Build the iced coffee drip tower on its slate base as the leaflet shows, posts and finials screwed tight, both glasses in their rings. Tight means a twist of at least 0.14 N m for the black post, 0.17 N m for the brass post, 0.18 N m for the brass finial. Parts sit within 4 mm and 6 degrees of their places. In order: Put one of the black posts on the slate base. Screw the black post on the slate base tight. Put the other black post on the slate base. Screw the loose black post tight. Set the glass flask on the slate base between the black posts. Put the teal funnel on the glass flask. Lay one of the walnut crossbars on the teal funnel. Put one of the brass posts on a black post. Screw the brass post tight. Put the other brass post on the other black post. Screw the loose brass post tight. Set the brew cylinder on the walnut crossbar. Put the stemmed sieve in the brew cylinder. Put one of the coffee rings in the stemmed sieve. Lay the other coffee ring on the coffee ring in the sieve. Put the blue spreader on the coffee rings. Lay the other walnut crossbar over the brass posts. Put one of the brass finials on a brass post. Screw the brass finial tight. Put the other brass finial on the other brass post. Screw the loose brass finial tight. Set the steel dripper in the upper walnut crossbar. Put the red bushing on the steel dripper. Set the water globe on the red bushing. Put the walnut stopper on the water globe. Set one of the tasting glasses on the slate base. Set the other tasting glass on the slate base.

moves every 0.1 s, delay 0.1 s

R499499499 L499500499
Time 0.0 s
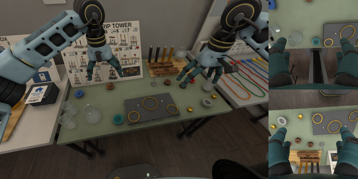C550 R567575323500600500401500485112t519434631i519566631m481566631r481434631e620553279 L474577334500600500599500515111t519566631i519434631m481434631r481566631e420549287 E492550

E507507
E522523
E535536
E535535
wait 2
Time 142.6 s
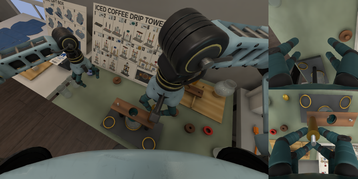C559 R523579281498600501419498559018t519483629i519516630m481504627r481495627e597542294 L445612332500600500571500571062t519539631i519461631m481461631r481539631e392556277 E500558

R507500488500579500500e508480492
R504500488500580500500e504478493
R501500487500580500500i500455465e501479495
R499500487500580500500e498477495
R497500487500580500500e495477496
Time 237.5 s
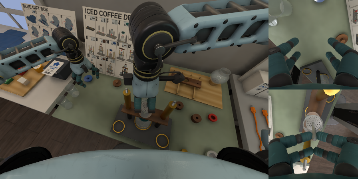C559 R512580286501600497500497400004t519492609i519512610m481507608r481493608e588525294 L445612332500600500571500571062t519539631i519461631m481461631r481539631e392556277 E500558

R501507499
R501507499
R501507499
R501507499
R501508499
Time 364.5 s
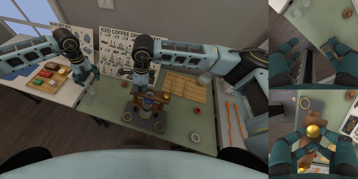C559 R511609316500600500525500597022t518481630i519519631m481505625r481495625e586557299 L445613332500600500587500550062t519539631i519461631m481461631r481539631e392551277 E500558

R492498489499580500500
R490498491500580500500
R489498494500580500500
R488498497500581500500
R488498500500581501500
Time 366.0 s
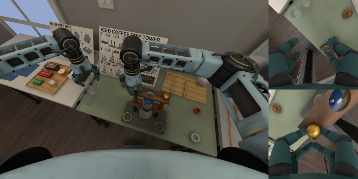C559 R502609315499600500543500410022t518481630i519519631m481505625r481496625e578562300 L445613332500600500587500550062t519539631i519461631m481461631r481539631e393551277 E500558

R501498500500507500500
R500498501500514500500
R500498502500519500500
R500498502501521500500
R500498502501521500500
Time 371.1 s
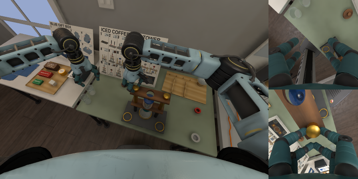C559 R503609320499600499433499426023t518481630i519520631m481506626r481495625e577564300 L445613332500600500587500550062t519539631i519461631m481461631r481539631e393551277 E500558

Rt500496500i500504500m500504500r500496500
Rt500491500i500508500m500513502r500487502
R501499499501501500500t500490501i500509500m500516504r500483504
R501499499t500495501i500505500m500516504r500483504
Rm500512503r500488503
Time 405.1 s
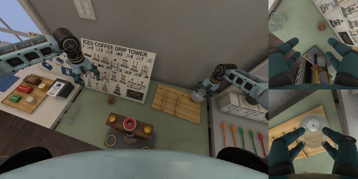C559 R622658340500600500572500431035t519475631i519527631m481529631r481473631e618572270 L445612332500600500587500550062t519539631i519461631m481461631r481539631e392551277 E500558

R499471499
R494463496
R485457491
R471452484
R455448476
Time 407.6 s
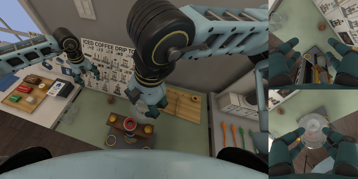C559 R508575279501600501572500431035t519475630i519527631m481528631r481473631e580534299 L445612332500600499587500550062t519539631i519461631m481461631r481539631e393551277 E500558

R471501481
R485502489
hold
hold
R500499499
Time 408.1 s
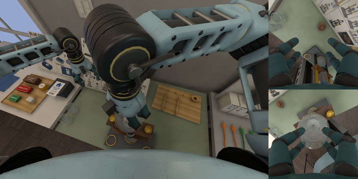C559 R500576274500600501572500431035t519475630i519527631m481529631r481473631e571532300 L445612332500600500587500550062t519539631i519461631m481461631r481539631e393551277 E500558

hold
hold
R501501499
R502504499
R502506499499500500500
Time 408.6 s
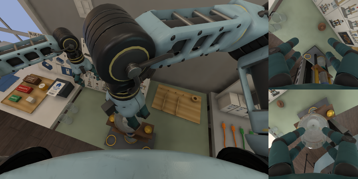C559 R500576274500600501572501431035t519475630i519527631m481529631r481473631e571532300 L445612332500600500586500550062t519539631i519461631m481461631r481539631e393551277 E500558

R502506499
R502506499
R501505499
R501505499
R501504499
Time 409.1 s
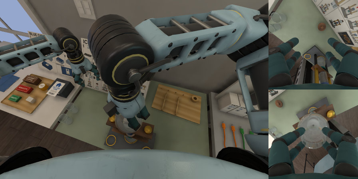C559 R500579274500600500572500431035t519475630i519527631m481528631r481473631e571534301 L445612332500600500587500550062t519539631i519461631m481461631r481539631e393551277 E500558

R501505499
R501506499
R501507499t500515495i501475491m501474491r501524492
R501507498
R501507498i501475491m501473491r501524492
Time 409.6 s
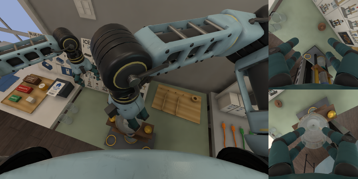C559 R500582274500600500572500431035t519475630i519527631m481528631r481473631e571535301 L445612332500600500587500550062t519539631i519461631m481461631r481539631e393551277 E500558

R501506498
R501506499
R501504499t499515496i501475491m501473491r501524492
Ri501475491m501473491r501524492
R501499499i501475491m501474491r501524492
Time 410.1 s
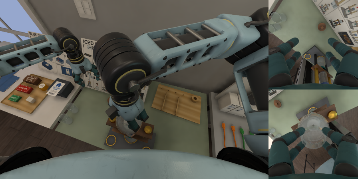C559 R500584275500600500572500431036t519475631i519527631m481528631r481473631e571536301 L445612332500600500587500550062t519539631i519461631m481461631r481539631e393551277 E500558

Ri501475491m501474491r501524492
Ri501475491m501473491r501524492
Ri501475491m501473491r501524492
Ri501475491m501474491r502524492
Ri502475491m502474491r502524492
R501500498t500512497i501480494m501479494r501519495
Rt500505499i501492498m501492498r501508498
Rt500499500i500501500m500501500r500499500
Rt500497500i500503500m500503500r500497500
Rt500495500i500504500m500505500r500495500
Rt500487500i500511500m500511500r500489500
Rt500488500i500512500
Rt500493500i500507500m500505500r500494500
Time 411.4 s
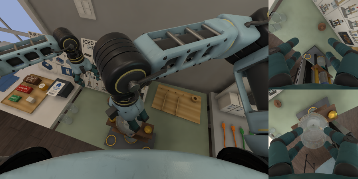C559 R500584274500600500572500431053t519465631i519534631m481536631r481465631e571536301 L445612332500600500587500550062t519539631i519461631m481461631r481539631e393551277 E500558

hold
Rm500499500
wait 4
R503500499
hold
hold
hold
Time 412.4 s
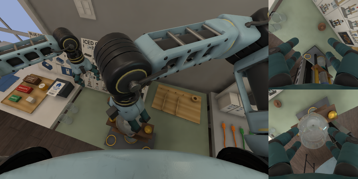C559 R501584274500600500572500431062t519461631i519539631m481539631r481462631e572536301 L445612332500600500587500550062t519539631i519461631m481461631r481539631e393551277 E500558

hold
R501494498 L504511500t500504500i500496500m500495500r500505500
R501489498 L507526502t500511500i500489500m500489500r500511500
R501481499 L512547504i500490500
R503477500 L515563506
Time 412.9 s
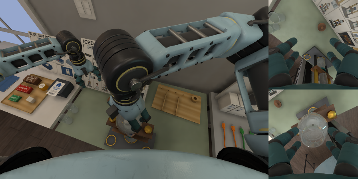C559 R501581274500600500572500431062t519461631i519539631m481539631r481462631e572535301 L447619333500600499586500550078t519548631i519453631m481453631r481547631e394554279 E500558

R509473503 L518577507
R517472507 L520585507
R532476514e536490490 L521588507
R548483521e554494484 L521587507502500500500
R563493528e570503477 L520580506
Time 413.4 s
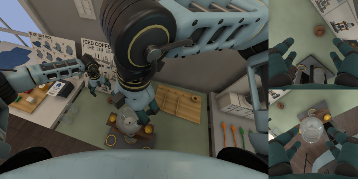C559 R509571278499600500572500431062t519461631i519539631m481539631r481462631e582531298 L454652337500600498586501550083t519550631i519451631m481450631r481550631e406567286 E500558

R573502532e577518471 L517570505
R578509535e578526463 L514555504
R580513535 L510541502
R580514532 L506524501
R579513529
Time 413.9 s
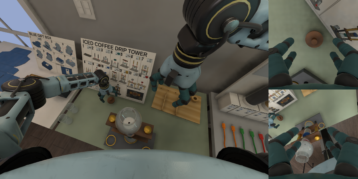C559 R538574292498600499572501431062t519461631i519539631m481539631r481462631e611540283 L459674338500600499587501550083t519550631i519451631m481450631r481550631e416578289 E500558

R572511524 L500503500
R564509521
R550506516
R537504512
R522502507
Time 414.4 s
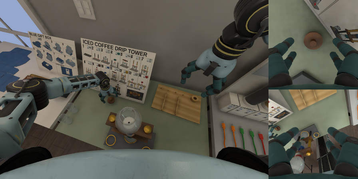C559 R562577301499600499572500431062t519461631i519539631m481539631r481462631e625546265 L459675339500600500586500550083t519550631i519451631m481450631r481550631e416579289 E500558

R510501502501500499500
R503500500
hold
hold
hold
hold
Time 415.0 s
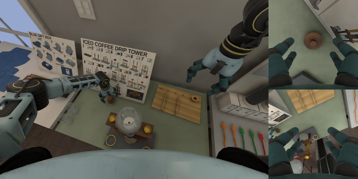C559 R565578302500600500572500431062t519461631i519539631m481539631r481462631e626546263 L459675339500600500586500550083t519550631i519451631m481450631r481550631e417579289 E500558

R498499499
hold
hold
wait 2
L500514498t500487500i500512500m500512500r500488500
L500528497
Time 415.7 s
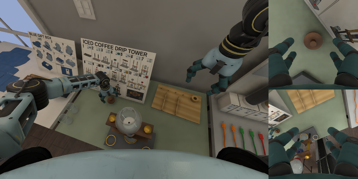C559 R565577302500600500572500431062t519461631i519539631m481539631r481462631e626546263 L459675339500600500586500550079t519548631i519452631m481452631r481548631e417579289 E500558

R499500499 L500533497t500487500i500512500m500512500r500488500
L500527498t500488500i500512500m500512500r500488500
L500516499t500488500i500512500m500512500r500488500
Lt500488500i500512500m500512500r500488500
Lt500495500i500506500m500507500r500493500
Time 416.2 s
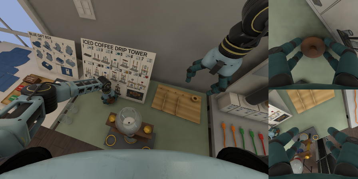C559 R565578302500600500572500431062t519461631i519539631m481539631r481462631e626546263 L459685338500600500586500550042t519528631i519470631m481469631r481530631e422585289 E500558

Lt500499500i500501500m500502500r500498500
Lt500495499i500509498m500510498r500491498
Lt500489497i500517496m500518496r500483496
Lt500486496i500521494m500522494r500479494
hold
L499498499
L499494499t499488497
L500486498
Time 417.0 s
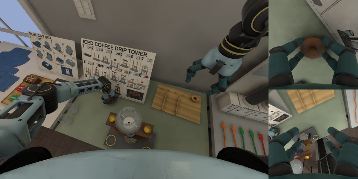C559 R565578302500600500572500431062t519461631i519539631m481539631r481462631e626546263 L459685338500600500586500550038t519526631i519472631m481470631r481528631e422585289 E500558

L501476496
L504462492500501500500
L508448486500502500500e474471502
L513435479e472465501
L516426472499502500500
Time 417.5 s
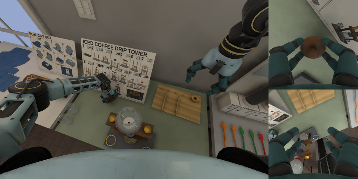C559 R565578302500600500572500431062t519461631i519539631m481539631r481462631e626546263 L460675337500600501587500550038t519526631i519472631m481470631r481528631e416579289 E500558

L519422467499502500500
L521421464
L522421463499502500500
L523421462498502500500
L523421462498503500500
